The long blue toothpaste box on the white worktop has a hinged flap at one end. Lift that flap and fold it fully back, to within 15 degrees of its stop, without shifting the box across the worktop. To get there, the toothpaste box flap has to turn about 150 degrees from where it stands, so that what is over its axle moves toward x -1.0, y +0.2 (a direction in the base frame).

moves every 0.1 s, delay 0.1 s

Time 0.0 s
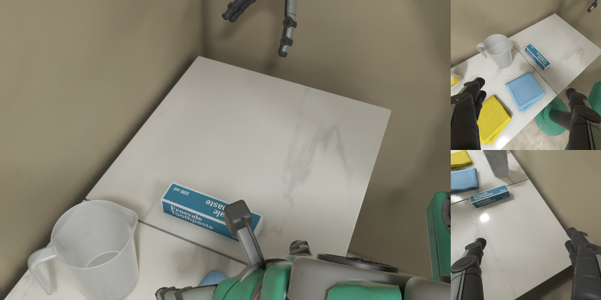C549 R518636448451578461433495574126t500425646i512574647m488574647e580555424 L505613305478580556591497541126t500575645i512426647m488426647e578542244

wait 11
R499501499500501499500
R498502497499502498500
R498503495499502497500
R497504493499503496500e496499495
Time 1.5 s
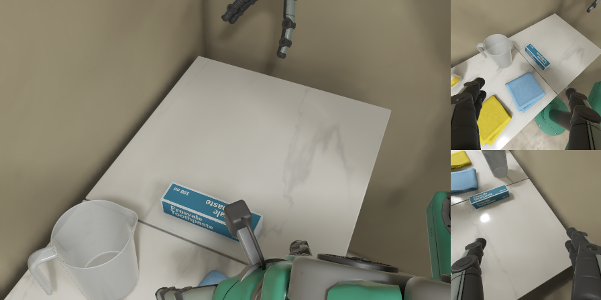C549 R518636447452579462434497575126t500425646i512574647m488574647e579555423 L505613305478580556591497541126t500575645i512426647m488426647e578542244

R495505491498505494500e496498493
R495506489498507493500e494499491
R494507488498507492500e492499488
R494508486499508491500e491499486
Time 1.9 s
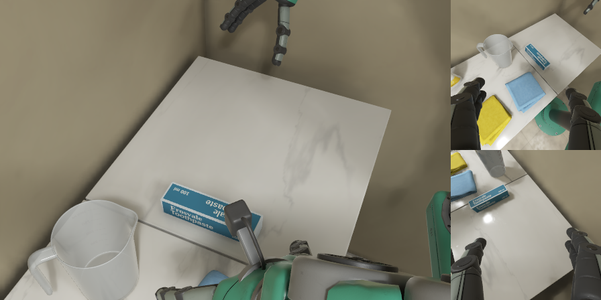C549 R516638443457582463441505580126t500425646i512574647m488574647e577555420 L505613305478580556591497541126t500575645i512426647m488426647e578542244

R493509485499509491500e491499485
R493509483499511490500e491499483
R493510482499512490500e490499482
R492509481500512490500e490499480
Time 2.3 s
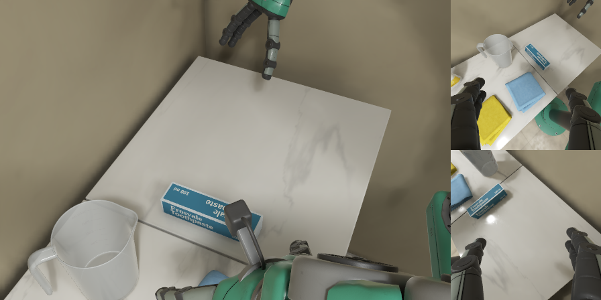C549 R513642436464587467455514588126t500425646i512574647m488574647e573554414 L505613305478580556591497541126t500575645i512426647m488426647e578542244

R491509480500512490500e490499479
R491509479501513490500e490499477
R491508478502514491500e491499476
R491507478502515492500e492498475
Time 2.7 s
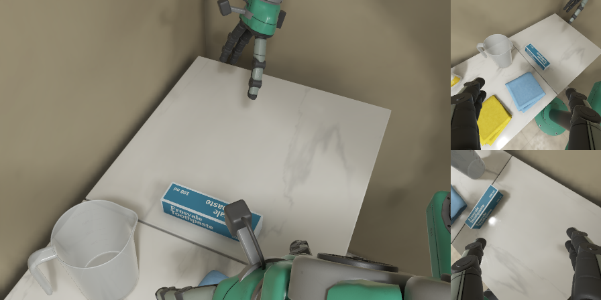C549 R509647426472593475478519596126t500425646i512574647m488574647e567554402 L505613305478580556591497541126t500575645i512426647m488426647e578542244

R491507477503515492500e493499475
R492507476503515493500e494499475
R491506476503515494500e495499474
R491505477504515496500e496499474
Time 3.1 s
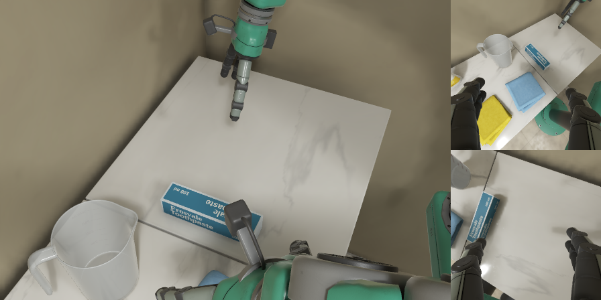C549 R506650418477596484499516599126t500425646i512574647m488574647e565553394 L505613305478580556591497541126t500575645i512426647m488426647e578542244

R491504476504515497500e497499474
R490502476504515498500e498499475
R490501476504514499500e499499476
R490501475503513500500e501499476
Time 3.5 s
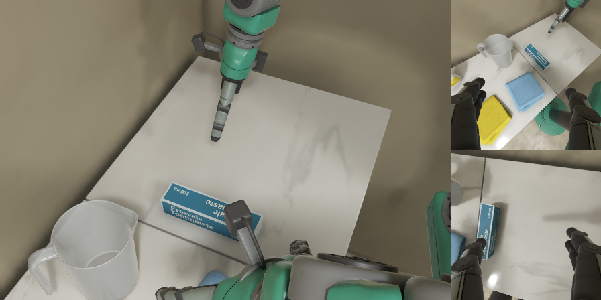C549 R502651408479598494521510597126t500425646i512574647m488574647e564553383 L505613305478580556591497541126t500575645i512426647m488426647e578542244

R490500475503513502500e502499477
R490499476503512502500e503499478
R491499476502511503500e503499480
R492499477502510503500e504499481
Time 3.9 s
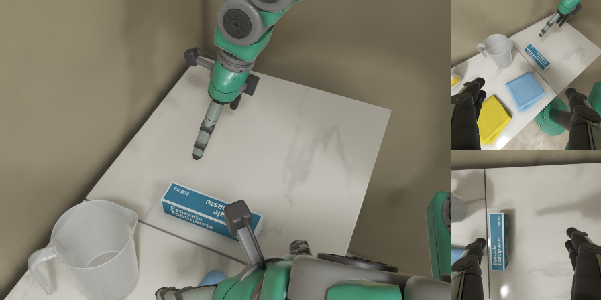C549 R497651396476597503540507591126t500425646i512574647m488574647e564553371 L505613305478580556591497541126t500575645i512426647m488426647e578542244

R492498478502509504500e504499483
R493498479501508504500e504499484
R494498480500507504500e504499486
R495498482500506503500e504499488
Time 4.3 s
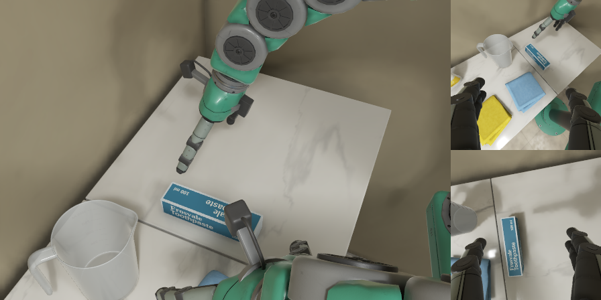C549 R494650387471595509551508586126t500425646i512574647m488574647e566552364 L505613305478580556591497541126t500575645i512426647m488426647e578542244

R495498484500505503500e503499490
R496499486500504503500e503500491
R497499489500503502500e503500493
R498499491500503502500e502500495
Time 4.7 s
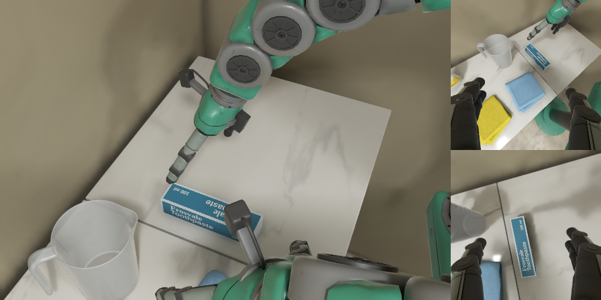C549 R492650381468594511556509582126t500425646i512574647m488574647e567552360 L505613305478580556591497541126t500575645i512426647m488426647e578542244

R499499494e502500497
Re501500499
hold
hold
R497501500t500504500i500496500m500496500 L500502508500498499500t500495500i500505500m500505500
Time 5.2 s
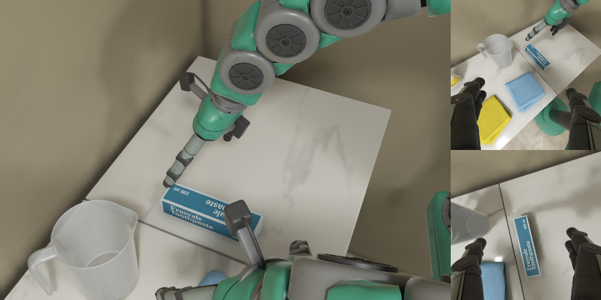C549 R491649379467594511557510581126t500425646i512574647m488574647e567552359 L505613305478580556591497541126t500575645i512426647m488426647e578542244

R495503500t500510500i500490500m500490500 L501505518500496499500t500490500i500510500m500510500
R493505500t500512500i500488500m500488500 L501509528500494499500t500488500i500512500m500512500
R492506500t500510500i500489500m500489500 L501513535501492498500t500490500i500511500m500511500
R491509500t500508499i500489499m500489499 L502519541501490497500t500492500i500511500m500511500
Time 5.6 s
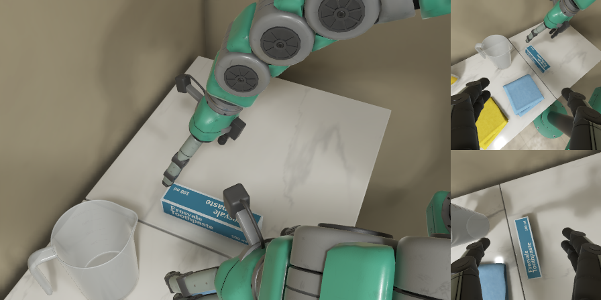C549 R489651379468594511557510581110t500435646i512563647m488563647e564554359 L505616314475580554588495547111t500565646i512437647m488437647e578541253

R490511500t500506500i500489500m500489500 L502523544501489497500t500494500i500511500m500511500
R490512501t500506500i500489500m500489500 L502526544501489497500t500494500i500511500m500511500
R491513501499500501500t500506500i500488499m500488499 L502528542501489497500t500494500i500511500m500511500
R493513500t500507499i500488495m500488495 L502531541501488497500t500493500i500511500m500511500
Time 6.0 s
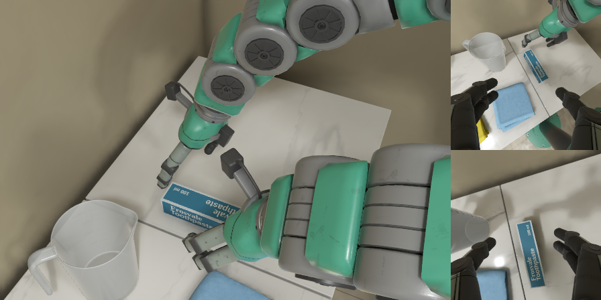C549 R485655379468594511557510581093t500442646i512552647m488552647e560556360 L505624330471581551580491559092t500557646i512448647m488448647e576542267

R494513500t500508500i500488491m500488491 L503534540501488497500t500492500i500510500m500510500
R494513500t500509500i500494494m500494494 L502535538501489497500t500492500i500505500m500505500
R495513500t500509497i500496494m500496494 L501535536501489498500t500491500i500504500m500504500
R495514500t500509493i500499497m500499497 L502539533501489497500t500491500
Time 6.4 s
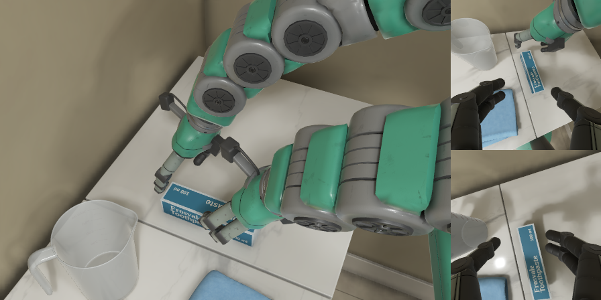C549 R482661379467594511557511581070t500451646i512538640m488538640e556559360 L506638347467582547569487571073t500549646i512459647m488459647e574546286

R495514500t500508491i500500499m500500499 L502541531501489497500t500500499i500504500m500504500
R496513500t500506501i500495498m500495498 L502539527501489497500t500489498i500512498m500512498
R498512500t500499501i500500499m500500499 L502537522501490498500t500498500i500501500m500501500
R499510500t500501497 L501532516501492498500t500489499i500505499m500505499
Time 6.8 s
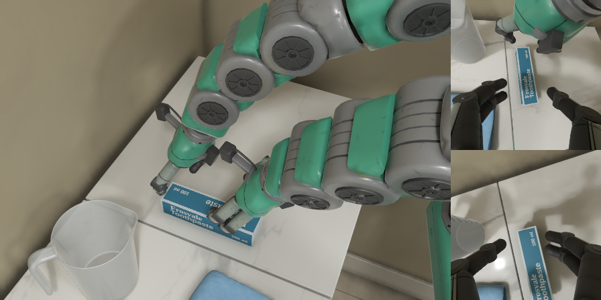C549 R480666379467594511557511581058t500461639i512536637m488536637e552563361 L506655360463583541556484582062t500543645i512463647m488463647e571554305

R499508500t500506496i500497499m500497499 L501524512501494499500t500502501i500494501m500494501
R499506500500501500500t500501496i500501500m500501500 L501518508500496499500t500502500
R499503500t500500498 L500513505500497499500
R499501500500500500500 L500507503
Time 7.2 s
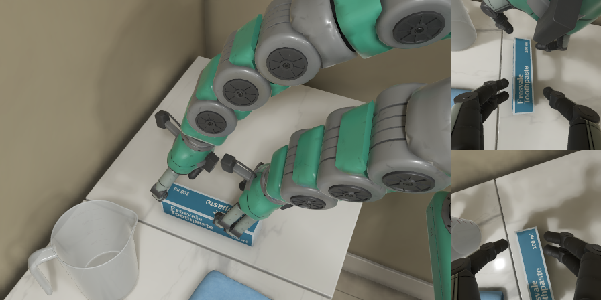C549 R480670379467594511558511581052t500465637i512534636m488534636e550565361 L507666365462584538547482586058t500538645i512463647m488463647e568560314

Rt500499499 L500503502501499500500
L500501501
R500500500
hold
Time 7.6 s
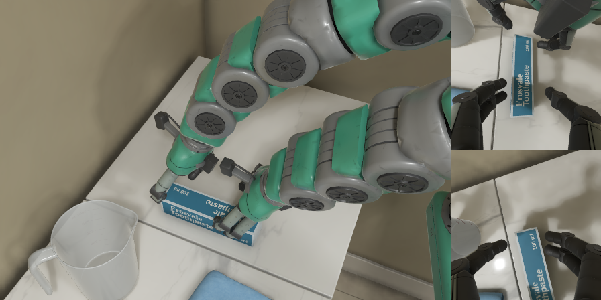C549 R479671379467594511558511581056t500463636i512536636m488536636e550565361 L507668366461584538545481587061t500540645i512461647m488461647e567562315

hold
R498507502 L496506503
R495515503 L492512505
R495522504 L492519505
R496524503 L493522504t500497500i500503500m500503500
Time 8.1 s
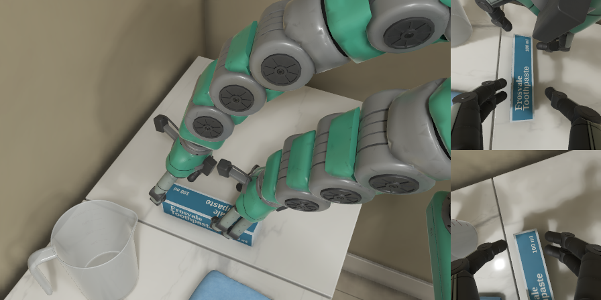C549 R479674380467594511558511581056t500463636i512536636m488536636e548567361 L505671368461584538545481587061t500540645i512461647m488461647e564563317

R498523501 L495521503t500495500i500505500m500505500
R499518500 L498517501
R500511500 L500511500t500495500i500505500m500505500
R500506500 L499506500t500495500i500505500m500505500
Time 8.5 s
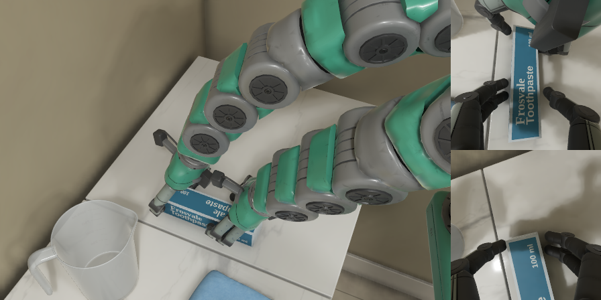C549 R477684381467594511558511581056t500463636i512536636m488536636e543573362 L503680369462584538545481587053t500536645i512465647m488465647e556569318

R500503500 L499503500t500495500i500506500m500506500
L500501500t500495500i500506500m500502500
Lt500495500i500506500m500500499
Lt500497499i500503499m500503499
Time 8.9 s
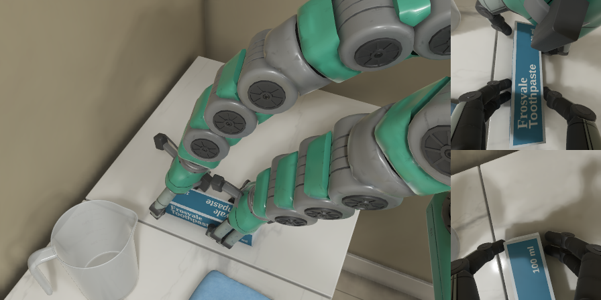C549 R477685381467594511558511581056t500463636i512536636m488536636e543574362 L503681369461584538545481587045t500532645i512470647m488469647e555570318

Lt500490498i500508498m500510498
Lt500483495i500514496m500516497
Rt500502497i500498496m500498496 Lt500480494i500516496m500517496
R500501501t500509494i500492495m500492495 Lt500480494i500516496m500517496
R499502501t500506497i500499500m500499500
